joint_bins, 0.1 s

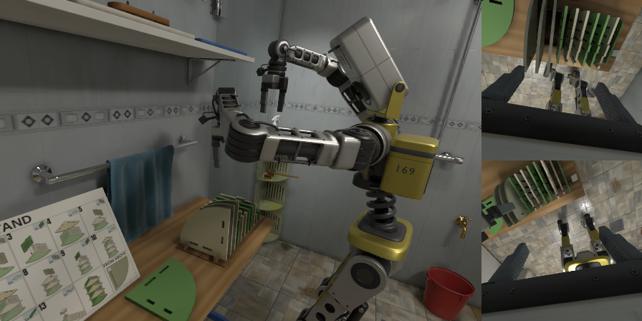R joints 138 -7 -108 59 -38 98 -119, 396 75 521, 0 0 -100, 0 -100 0, 110. L joints 95 57 -78 99 100 -103 54, 439 267 350, -3 -9 -100, 16 -98 8, 110. Torso joints 447. Base. Camera -108 928 602, 57 -77 -28, -79 -61 8

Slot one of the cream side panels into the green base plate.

128 128 128 128 128 128 128 255 129 125 127 128 124 127 134 255 128 128 128 128
